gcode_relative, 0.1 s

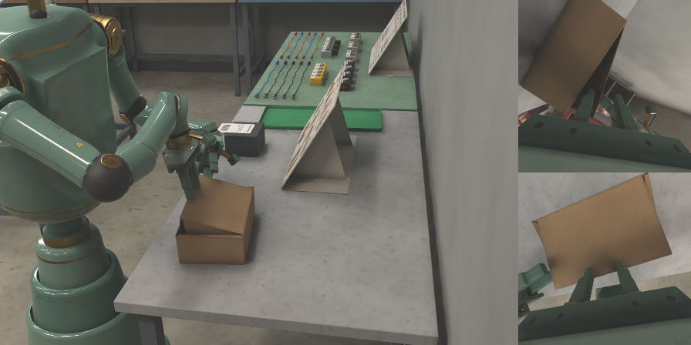R 380 10 133, 16 2 -99, 6 -100 -1, 40. L 391 116 116, 38 -91 -15, 38 0 92, 35. Base. Camera 886 -1151 805, -25 86 -45, 97 26 -4

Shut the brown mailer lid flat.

T1 G91 G1 X0.0 Y0.0 Z0.0 A0.0 B0.0 C0.0 S40.3
T2 G91 G1 X-0.4 Y15.4 Z-0.2 A0.0 B0.0 C0.0 S34.5
